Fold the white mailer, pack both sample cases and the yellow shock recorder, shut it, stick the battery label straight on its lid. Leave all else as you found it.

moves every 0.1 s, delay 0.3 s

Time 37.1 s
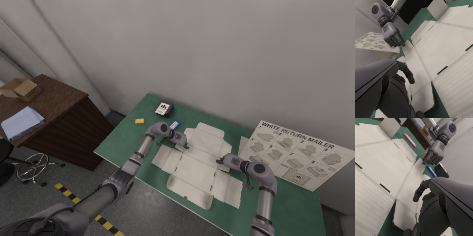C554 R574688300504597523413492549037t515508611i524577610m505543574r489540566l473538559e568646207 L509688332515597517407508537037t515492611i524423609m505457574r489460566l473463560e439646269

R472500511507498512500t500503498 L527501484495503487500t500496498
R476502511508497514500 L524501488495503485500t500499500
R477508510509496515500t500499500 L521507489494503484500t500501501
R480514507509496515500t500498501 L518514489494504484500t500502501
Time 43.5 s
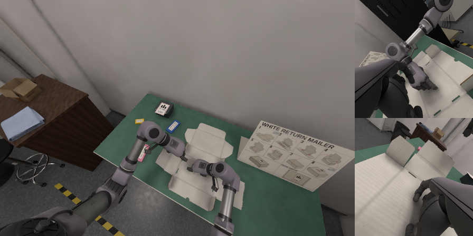C554 R531698290499600501410499543028t515516608i524576610m505543574r489540566l473538559e537652206 L501656304514599509411508544029t516484609i524423610m505457574r489460566l473463560e432649261

hold
Rt501496502
L499501498
L498501498
Rt501496501
Ri501508502
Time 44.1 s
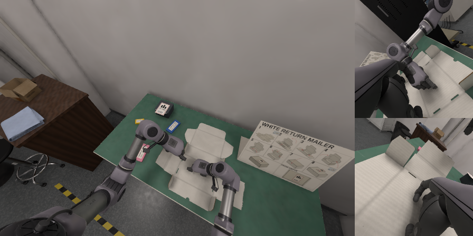C554 R531698290499600501410499543029t515516609i524577610m505543574r489540566l473538559e537652206 L501655305514599509411509544029t516484609i524423610m505457574r489460566l473463560e430649263

hold
Rt501496501
R501503495500500499500 L506503496499500501500t500502502i500498502
R506496493503500499500 L516507491498500504500t500505505i500495506
R510489492505500498500i500504502 L525510487497499506500t499509511i500493510
R512484493506500498500t499502499i500499500 L529511486496499507500t499511514i500493513
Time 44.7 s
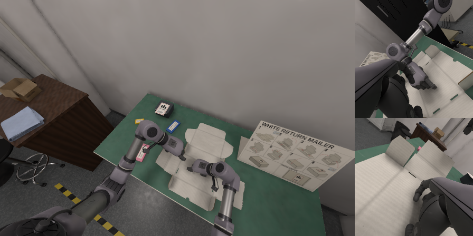C554 R531698290500600501410499543030t516516609i524578610m505543574r489540566l473538559e537652206 L500656304514599509411509544029t516484609i524423610m505457574r489460566l473463560e430649262

R511482495506499499500t499503499i499494498 L527511488496499507500t500510510i501492509
R512482495506499499500t499503499i499494498 L526512488497500507500t501510505i501492505
R519483491505500499500 L523515489498500505500t500511501i501489502
R530485486504500500500 L516519492499500503500t500510500i501487500
